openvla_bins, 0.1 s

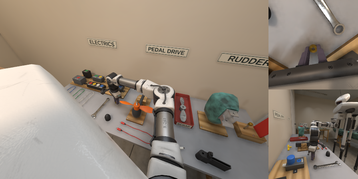R -143 98 792, 1 77 64, -60 -51 62, 23. Base. Camera 601, 0 -77 -64

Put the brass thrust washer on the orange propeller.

130 118 118 128 128 128 42 128 128 128
